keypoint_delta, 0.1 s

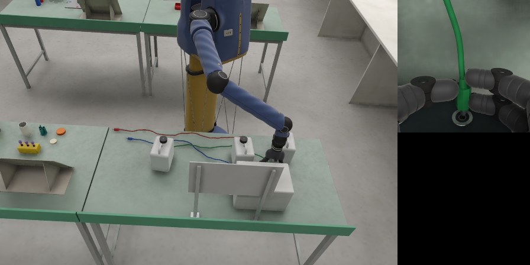R 518 1510 1135, -1 99 -12, 100 0 -8, 8, tips 0 -17 158, 15 10 159, -15 16 160. Base. Camera 1577, 4 73 69, 100 -5 0

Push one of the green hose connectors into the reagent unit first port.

R500500498507500500492500502t500518489i500485491m500485492 B500500500
